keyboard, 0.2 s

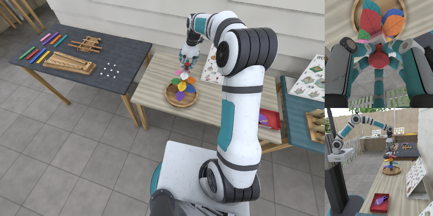R 155 605 640, 0 100 0, -16 0 -99, 32, tips 0 -24 146, 23 -8 146, 14 19 146, -14 19 145, -23 -8 146. Camera 1649, 0 88 48, 100 0 0

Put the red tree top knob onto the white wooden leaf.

> f6 w1 x15
